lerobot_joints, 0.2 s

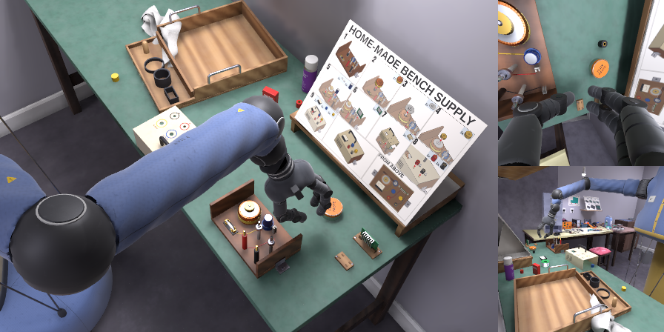R joints 101 50 -118 99 -57 -16 123, 881 -395 115, 39 -7 -92, 90 24 36, 21, tips 0 -22 177, 15 21 178, -15 21 178. Torso joints 739. Base. Camera 608 -994 1159, 13 58 -80, 98 -22 0
{"j1.pos": 100.6, "j2.pos": 50.2, "j3.pos": -117.5, "j4.pos": 98.7, "j5.pos": -57.3, "j6.pos": -16.4, "j7.pos": 122.9, "grip.pos": 14, "thumb_x.pos": 0.0, "thumb_y.pos": -22.3, "thumb_z.pos": 176.5, "index_x.pos": 15.2, "index_y.pos": 21.2, "index_z.pos": 177.8, "middle_x.pos": -15.2, "middle_y.pos": 21.0, "middle_z.pos": 177.9, "t1.pos": 738.6, "forward.pos": 0.0, "left.pos": 0.0, "turn_left.pos": 0.0}

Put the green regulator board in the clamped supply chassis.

{"j1.pos": 100.3, "j2.pos": 47.0, "j3.pos": -118.3, "j4.pos": 89.5, "j5.pos": -56.1, "j6.pos": -10.8, "j7.pos": 114.0, "grip.pos": 13, "thumb_x.pos": 0.0, "thumb_y.pos": -22.6, "thumb_z.pos": 176.5, "index_x.pos": 15.2, "index_y.pos": 21.2, "index_z.pos": 177.9, "middle_x.pos": -15.2, "middle_y.pos": 20.8, "middle_z.pos": 178.1, "t1.pos": 738.8, "forward.pos": 0.0, "left.pos": 0.0, "turn_left.pos": 0.0}
